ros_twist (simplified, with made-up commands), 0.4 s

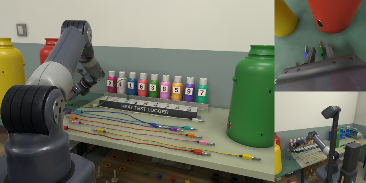R 635 333 46, -2 74 -67, 100 1 -1, 36. Base. Camera -302 -375 375, 92 31 -25, 33 -94 2

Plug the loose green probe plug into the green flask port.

twist: {linear: {x: -0.006, y: 0.002, z: -0.058}, angular: {x: 0.00, y: 0.00, z: -0.10}}
gripper: {position: 0.023}
cmd_vel: {linear: {x: 0.000, y: 0.000}, angular: {z: 0.000}}
